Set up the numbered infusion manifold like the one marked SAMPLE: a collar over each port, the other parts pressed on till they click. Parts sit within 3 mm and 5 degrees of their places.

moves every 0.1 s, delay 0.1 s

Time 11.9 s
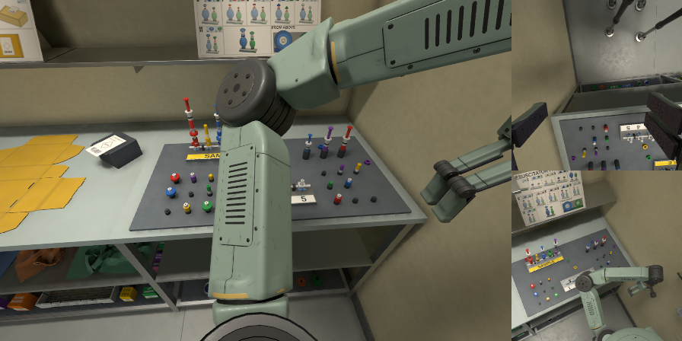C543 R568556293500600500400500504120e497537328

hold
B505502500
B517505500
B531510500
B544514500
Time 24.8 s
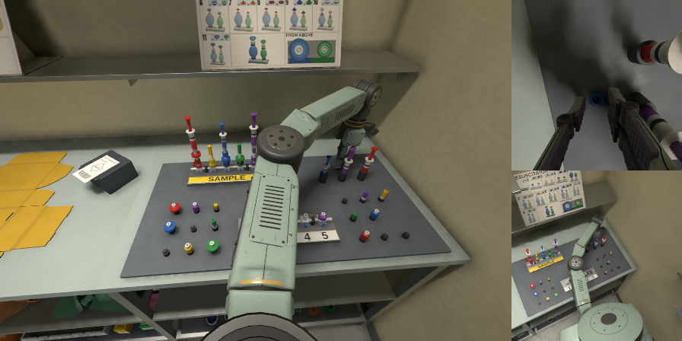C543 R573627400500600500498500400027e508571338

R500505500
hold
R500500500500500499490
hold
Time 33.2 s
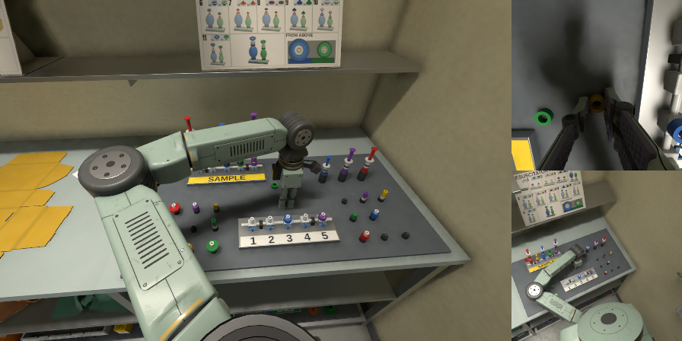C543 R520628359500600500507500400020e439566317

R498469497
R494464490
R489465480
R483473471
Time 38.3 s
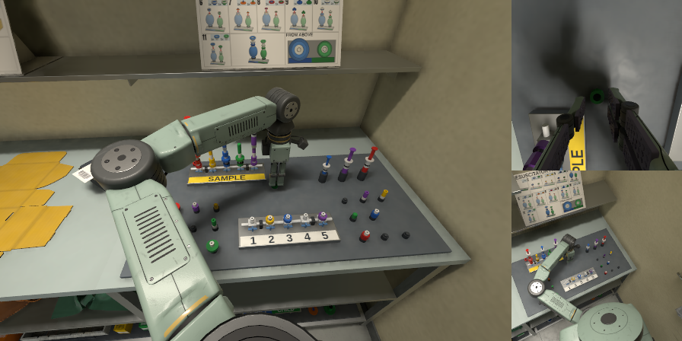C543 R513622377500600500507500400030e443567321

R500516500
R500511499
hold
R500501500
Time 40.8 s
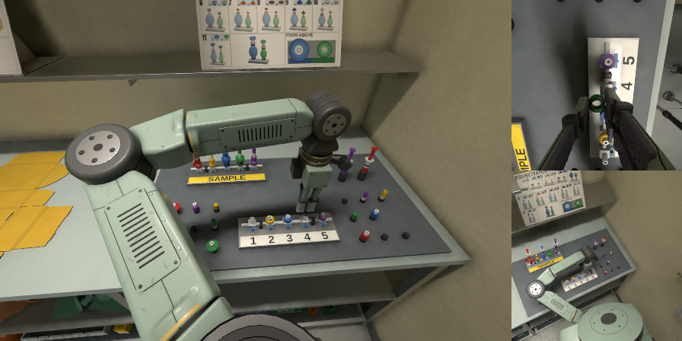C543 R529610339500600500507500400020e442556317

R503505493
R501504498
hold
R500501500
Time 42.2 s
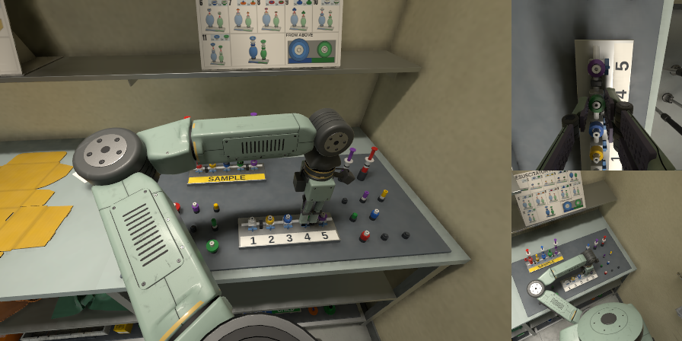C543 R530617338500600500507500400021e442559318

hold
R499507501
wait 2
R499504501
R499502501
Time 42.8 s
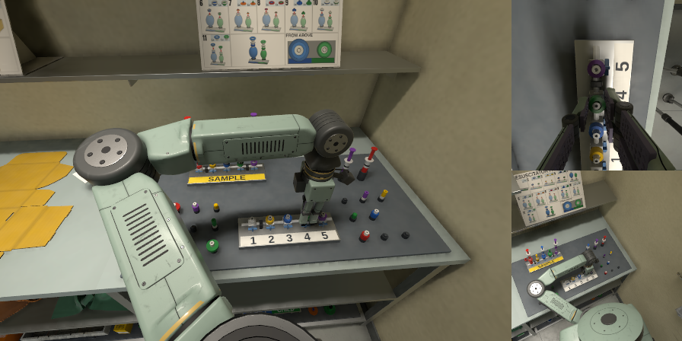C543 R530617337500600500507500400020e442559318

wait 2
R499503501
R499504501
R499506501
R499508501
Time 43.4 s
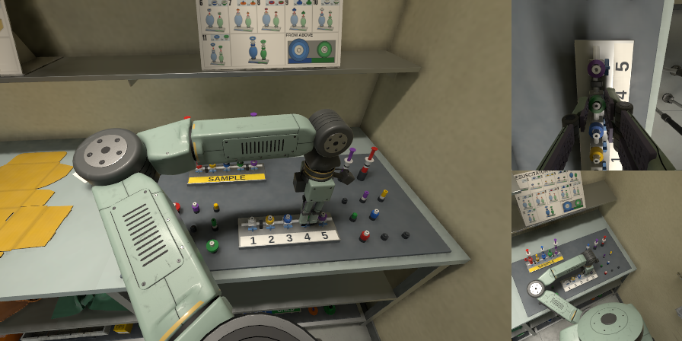C543 R530618338500600500507500400020e442559318

hold
hold
R500501500500500500510
hold
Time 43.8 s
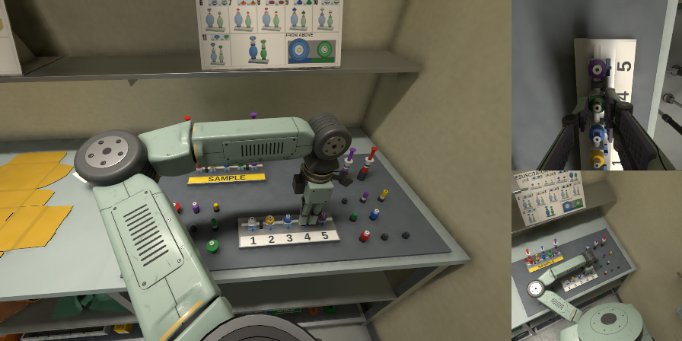C543 R530619338500600500507500400020e442560318

R500500500
hold
R500498500
R500491500
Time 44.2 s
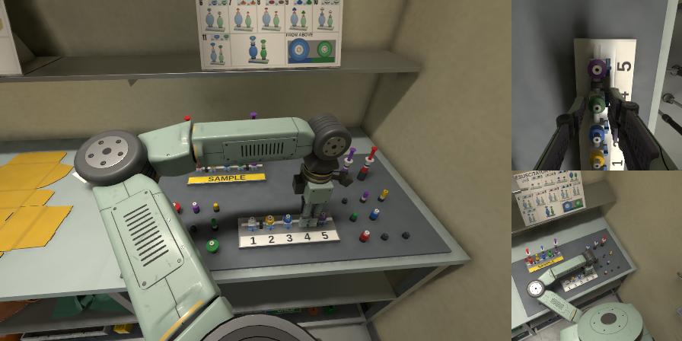C543 R530619338500600500507500400031e442560318

R498483501500501500500
R488478505501505500500
R477477509501510500500
R464483512500514501500
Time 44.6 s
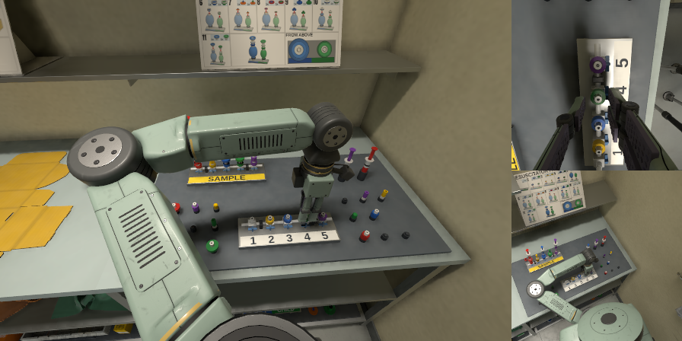C543 R527611339500600501502501400031e438557314

R456490514500517501519
R451496514500517501500
R450500513501517500500e473502467
R450503512501517500500e476499466
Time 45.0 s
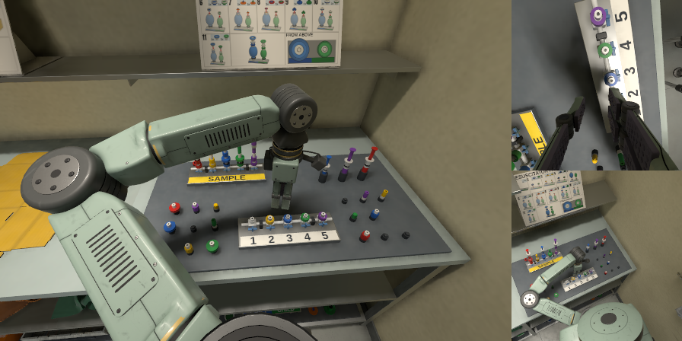C543 R507607345500600501478501403037e426561302

R450503512501517501500
R451504513500517501500e482505472
R451504513500517501500e485497471
R451504513501517501500e487503475
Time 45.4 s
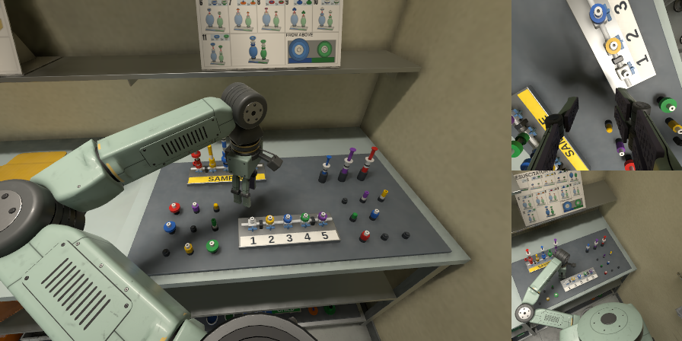C543 R486609350500600502454502411050e418562289

R450504513501517500500e488512479
R451504515501517500500e490514483
R451504516501517501500e493511487
R453505517501517501500
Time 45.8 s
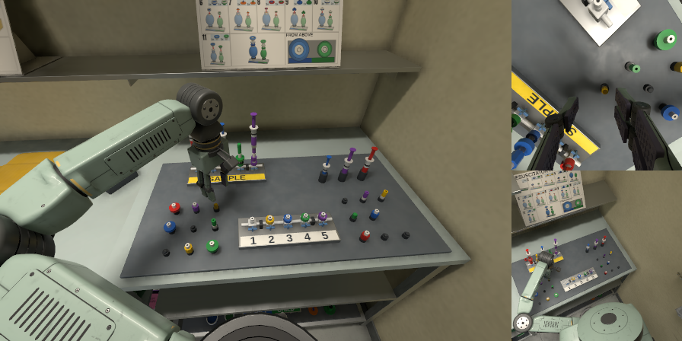C543 R464611357501600503433503426050e413568281

R452505519501518501500
R454506521501517500500
R456507524501517500500
R458508528501517501500
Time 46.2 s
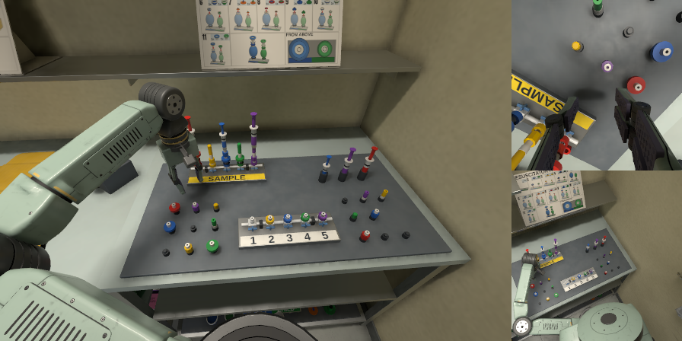C543 R443613365502600503416504446050e412572281

R463509532501517501500
R469510537501516500500
R476512542501514500500
R486512542501512501500
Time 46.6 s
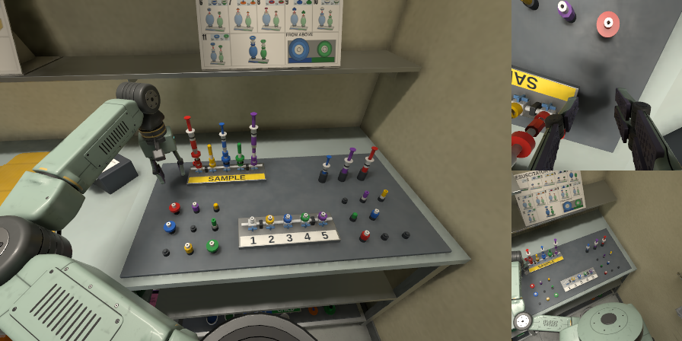C543 R427617380504600503405505468050e417574292

R495511541501511501500
R503509539502509501500
R510509536502507501500
R516507529501505501500
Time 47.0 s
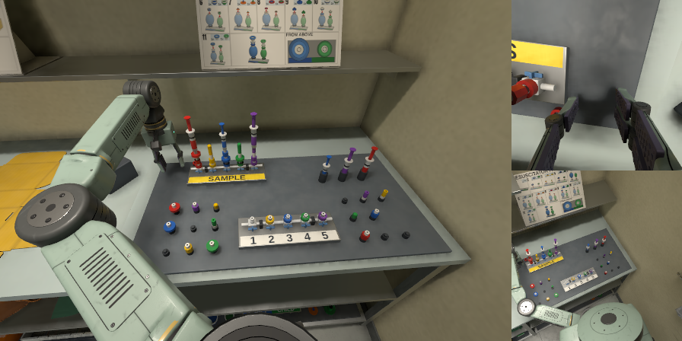C543 R425622396505600503402505483050e427575307

R521505522501505501500
R523503515501504501500
R521502509501502500500
R516501505501502500500
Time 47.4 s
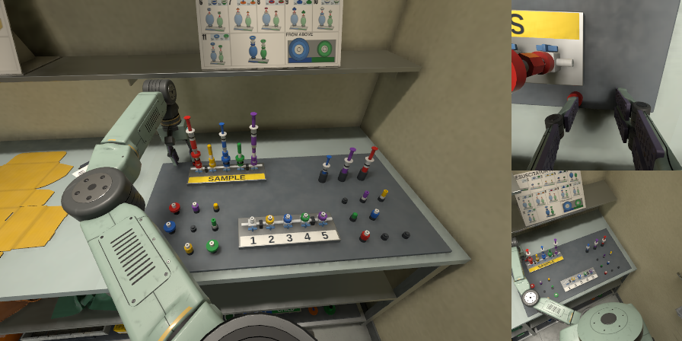C543 R434624405504600503401504489050e433575313

R511501503
R506502501
hold
R500501500
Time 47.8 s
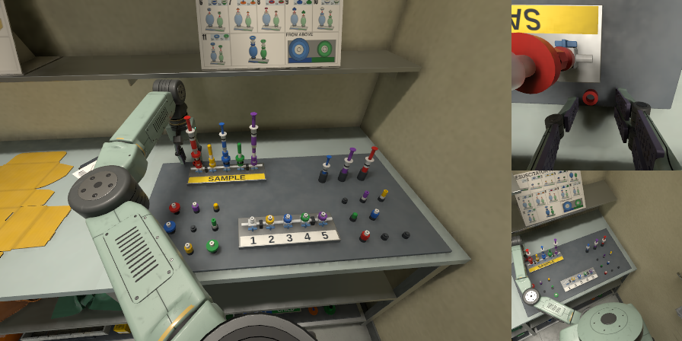C543 R438625406504600504401504491050e433575314

R500501500
hold
hold
R499504499
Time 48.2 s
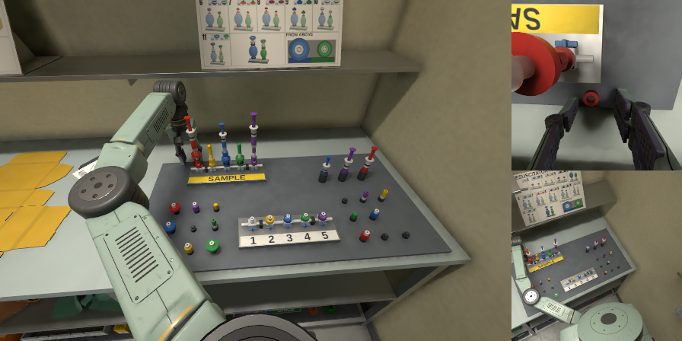C543 R438625406504600504401504490050e433575314

R499509499
R499509499
R500505500
hold
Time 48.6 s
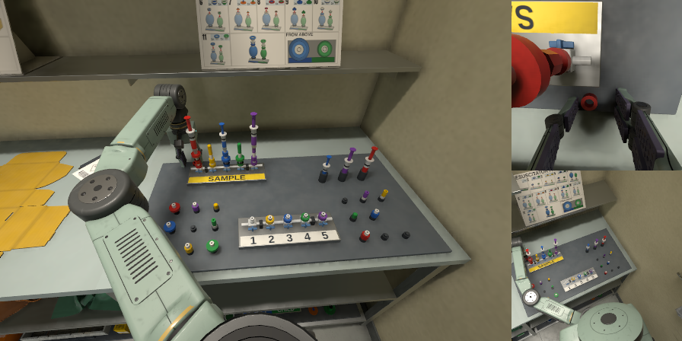C543 R437628405504600504401504490050e433577313

R500500500
R500500500500500500468
hold
hold
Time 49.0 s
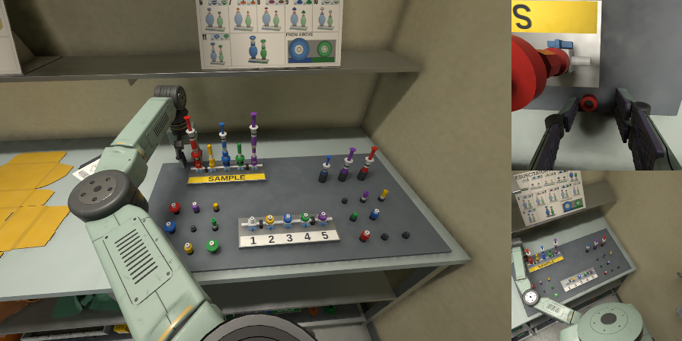C543 R437628405504600504401504490046e433577313

hold
hold
hold
hold
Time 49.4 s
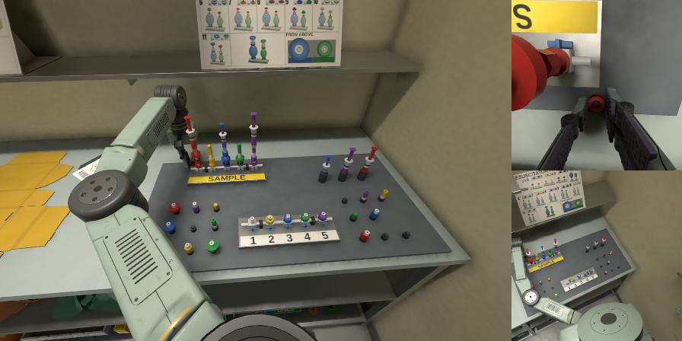C543 R437628405504600504401504490021e433577313

hold
R499499500500500500496
R497494500
R494488499500499500500
R486487495500496500500
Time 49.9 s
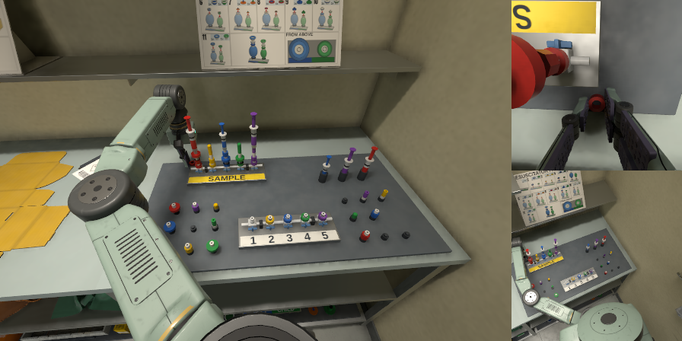C543 R436626405504600504401504490021e433576313

R478489490499494500500
R476491482499491500500
R480491475500487500500
R486489467500484500500
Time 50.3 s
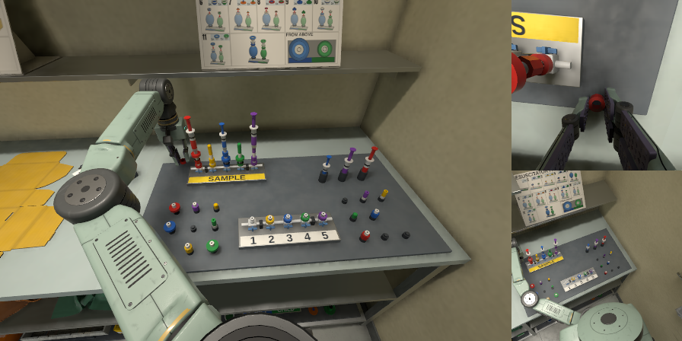C543 R428622399503600504402504479021e426574306

R495488461500483500500
R507488455499481500500
R517487452499480500500
R526487453498481500500e484497466
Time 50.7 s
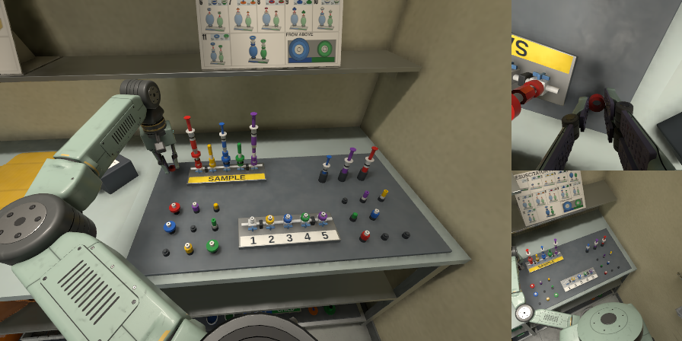C543 R428617382501600505412504453021e416571288

R532487457498481499500
R537489463499481499500e493486476
R542490465499481500500e497475479
R544492467498481500500e500478487
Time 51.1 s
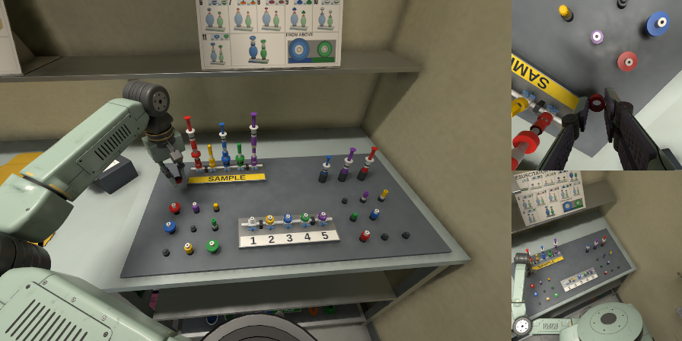C543 R441611364499600505428503430021e412566277

R547494469498481499500e502482493
R547496472499481499500e503486498
R549497472499481499500
R549498473499481499500
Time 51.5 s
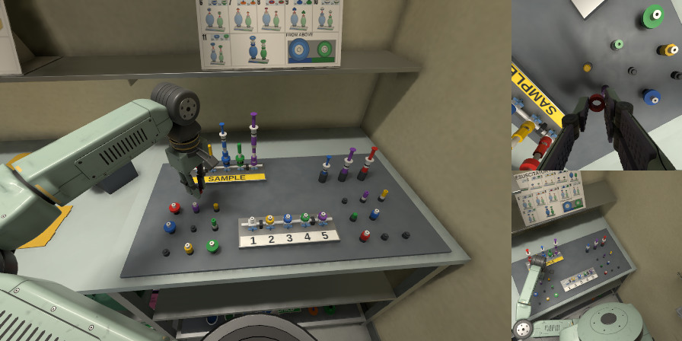C543 R461609351497600504451502413021e413559274

R550499474499481499500
R548499476499481499500e508491516
R544500478499481499500e509491517
R537503483499481499500e511489517
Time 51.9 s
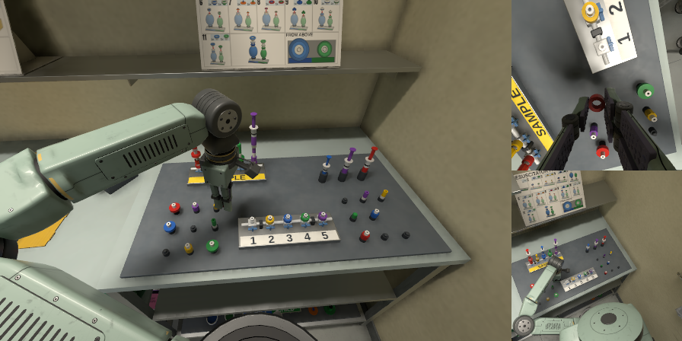C543 R484609338497600502482501402021e416553280

R531504488499481499500
R521506494499485499500
R514507499499488500500e504502513
R507505501e501508510
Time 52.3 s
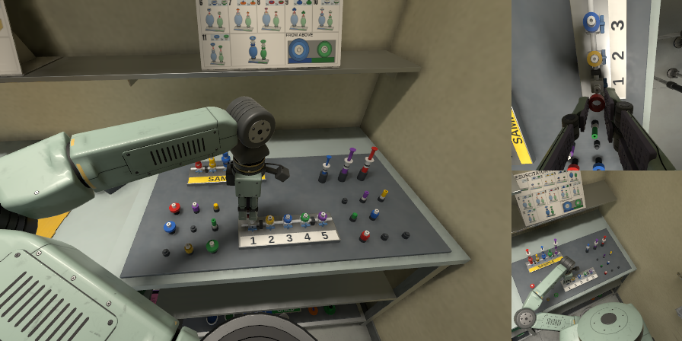C543 R494611335497600500506500400021e420550286

R502503501500498500500
hold
R500501500
hold
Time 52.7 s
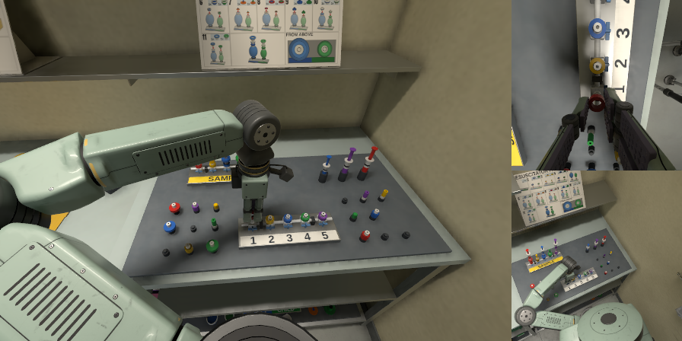C543 R494612335497600500507500400021e420551287

R500500500
R500500500
R500503499502500500500
R501507499505500500500
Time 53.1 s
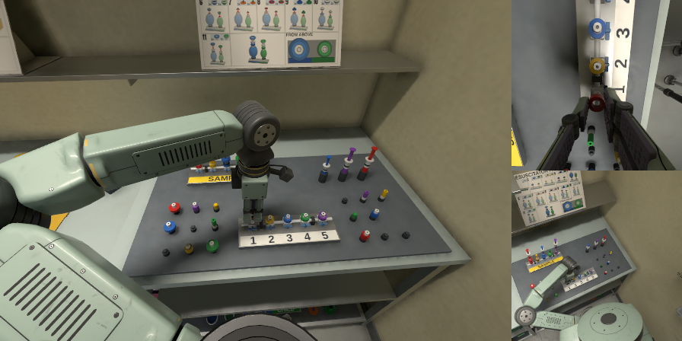C543 R494612335497600501507501400021e420552286

R500510499
R500512499
R500512500
R500509500
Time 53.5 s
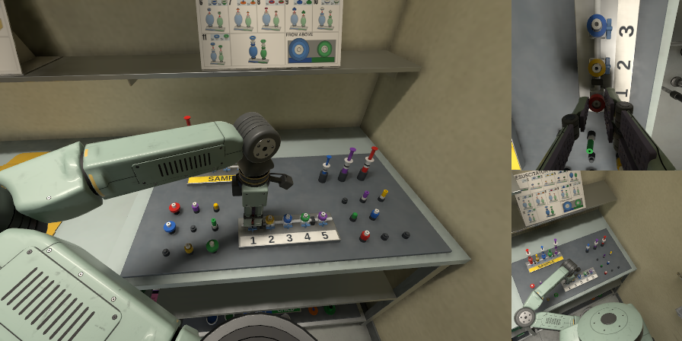C543 R494617335497600504507504400021e419553286

R500504500
hold
hold
R500500500500500500510
hold
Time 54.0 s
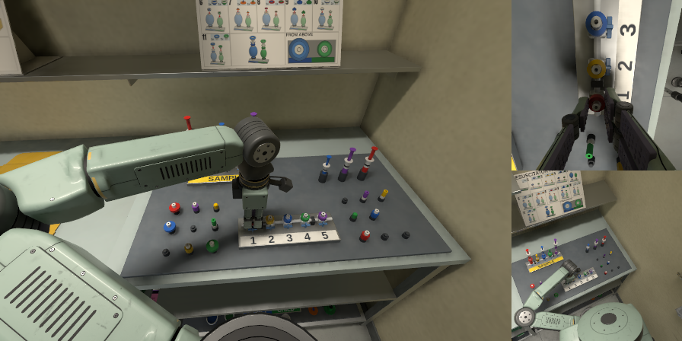C543 R494618335497600504507505400022e419554286

hold
hold
hold
hold
R500496500
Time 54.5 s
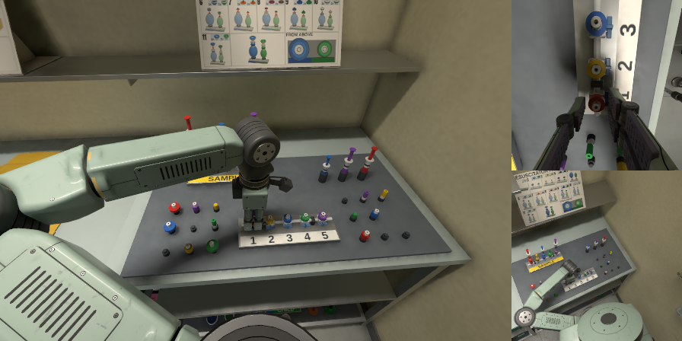C543 R494618335497600504507505400031e419554286

R500487500
R506481500500500500497
R517480499500500500497
R532485497499500500500e515496527
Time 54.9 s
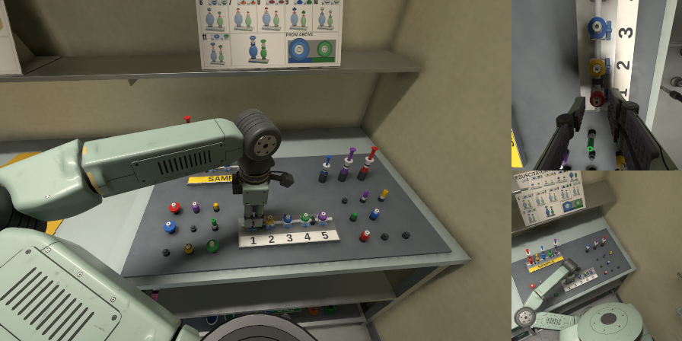C543 R498611334497600504507505400031e421550287

R546491496499500499497e523503542
R553497495499500499500e531498545
R556499495e537501548
R556501495e540506547
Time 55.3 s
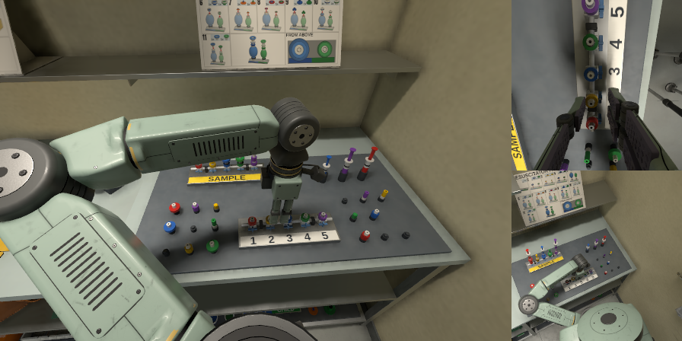C543 R519609332497600503507503400028e434550307

R556502495499500498500e543502541
R556502494e546496535
R556501494e549497532
R555502495500500499500e550510532
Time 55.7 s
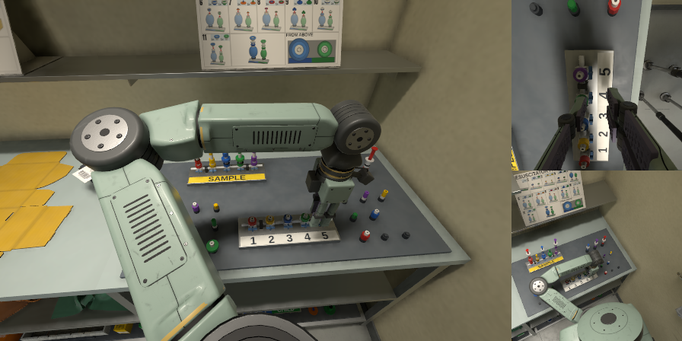C543 R541610330498600502507502400028e455550323

R555504495499500498500e551513529
R549507496e545507520
R540511497
R527514498500500499500
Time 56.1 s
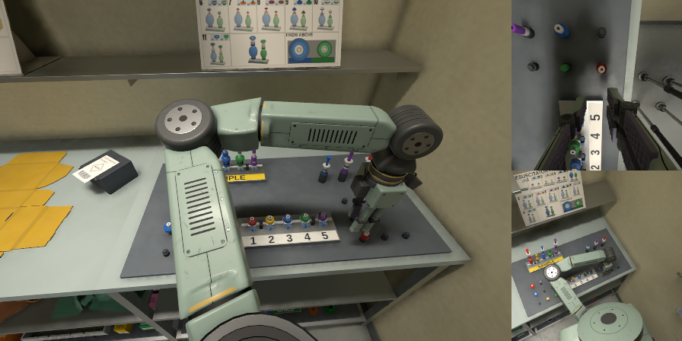C543 R565612328499600501507501400028e476553333

R513513499
R504510500
R501506500500501499500
hold
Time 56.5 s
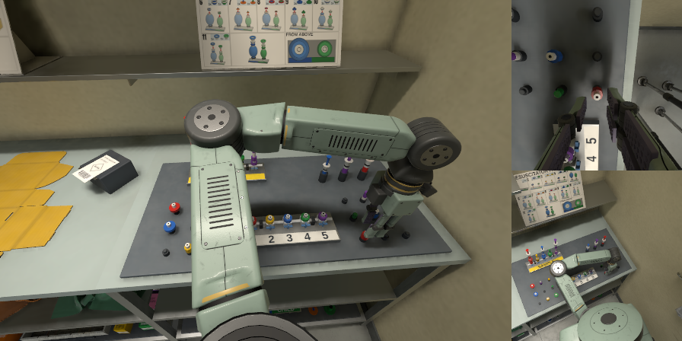C543 R569617327499600500507501400028e479555334

R499501501
hold
R500500500
hold
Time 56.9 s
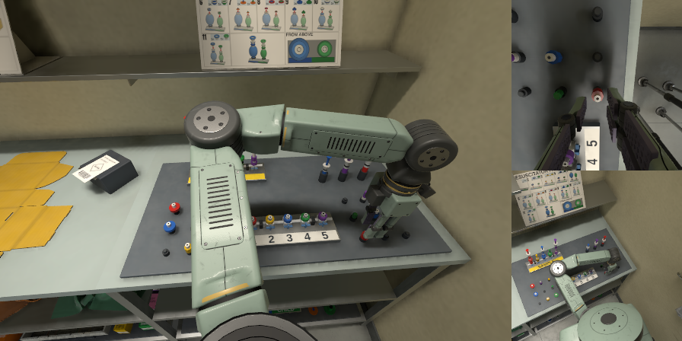C543 R569617327500600500507500400028e479555334

hold
R500511500
R500522500500500500497
R500521500
R500514500
